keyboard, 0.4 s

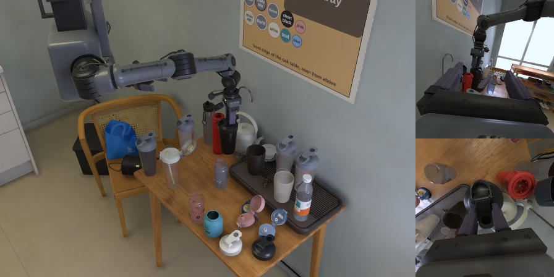R 82 1149 1599, 0 100 0, -29 0 96, 34. L -258 1058 1772, 83 -18 -53, -54 0 -84, 94. Base. Camera 1410, -1 62 78, 100 2 0

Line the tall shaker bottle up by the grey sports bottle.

R> f8 x33
